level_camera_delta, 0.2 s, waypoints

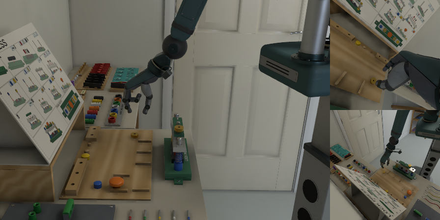R -77 451 1127, 1 100 0, -99 1 17, 20, tips 15 22 124, 15 72 126, 6 43 74. Base. Camera 558, 1 37 93, 100 -3 0

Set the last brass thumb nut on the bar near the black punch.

R492544513500500501501t500500500i500500500m500500500 B500500500
